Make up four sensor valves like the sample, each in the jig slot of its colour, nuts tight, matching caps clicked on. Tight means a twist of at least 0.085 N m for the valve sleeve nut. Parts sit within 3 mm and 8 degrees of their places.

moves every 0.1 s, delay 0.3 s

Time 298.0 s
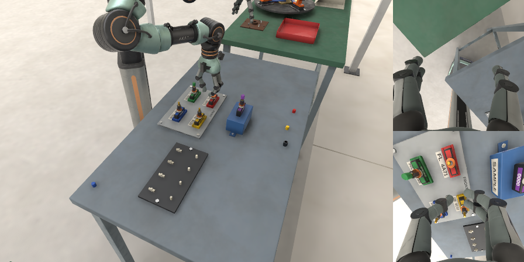C544 R512642455500600500579500439018t500482645i512518646m488517647e449564410 L564627610500600500551500414126t500575645i512426647m488426647e489591594

R520496499500492500500
R537493497500484500500
R552491494500477500500
R562488489500472500500
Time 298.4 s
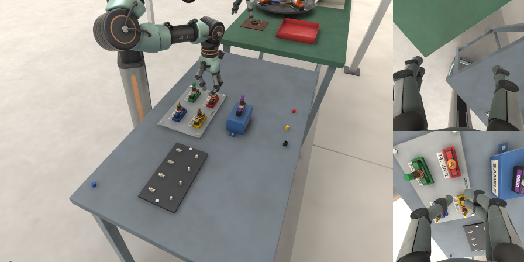C544 R514641456500600500581500442019t500481645i512518646m488517647e453567410 L564628611500600500551500414126t500575645i512426647m488426647e489591594

R565487483500469500500
R560491476500469500500
R554499471500470499500
R549512465500471499500
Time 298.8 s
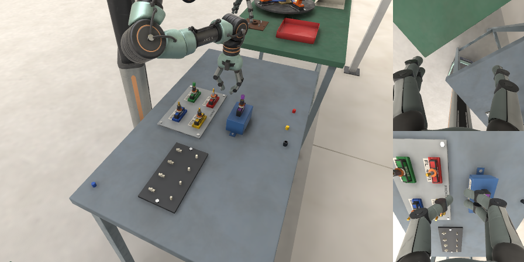C544 R534638453500600500595500469019t500481645i512518646m488517647e469572408 L564628611500600500551500414126t500575645i512426647m488426647e489591594

R545524460500472499500
R540530456500475499500
R537532452499477499500
R531530450499480499500
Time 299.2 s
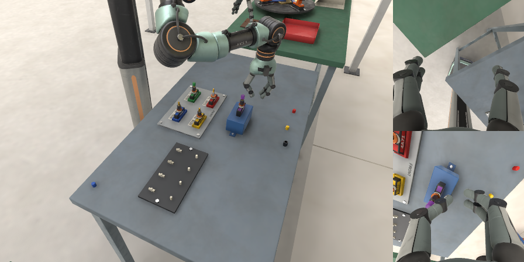C544 R562640438499600500598501519019t500481645i512518646m488517647e490575410 L564627610500600500551500414126t500575645i512426647m488426647e489591594

R523526453499484499500
R515519463499489499500
R508511477499494499500
R502505490
